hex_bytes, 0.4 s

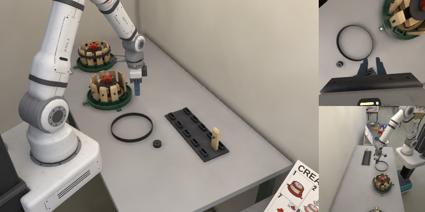R -111 758 1126, 0 100 0, -5 0 100, 23. Base. Camera 896, -1 60 80, 100 2 0

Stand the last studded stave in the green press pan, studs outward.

41D52481380F809BA1C95800800800
